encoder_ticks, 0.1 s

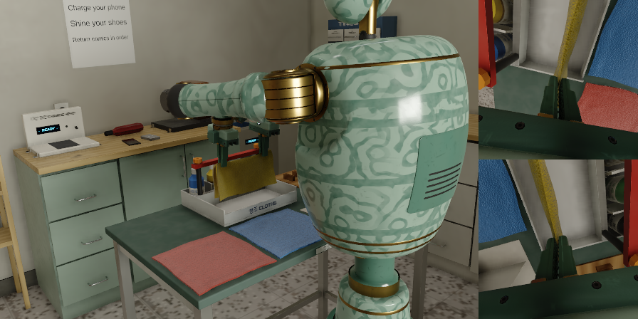R joints 96 17 -108 75 117 -85 -7, 545 -85 197, 8 0 -100, 100 1 8, 4. L joints 89 19 -96 77 110 -95 -1, 543 89 196, 10 1 -99, -99 -1 -10, 4. Torso joints 414. Base. Camera -654 860 610, 79 -55 -27, -58 -81 -5
3145,2236,823,2901,3383,1082,1964,4,3061,2263,958,2926,3303,970,2031,4,414,0,0,2048

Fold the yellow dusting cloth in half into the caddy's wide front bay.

3130,2233,830,2871,3337,1112,1939,3,3050,2245,966,2884,3261,995,2003,3,414,0,0,2048
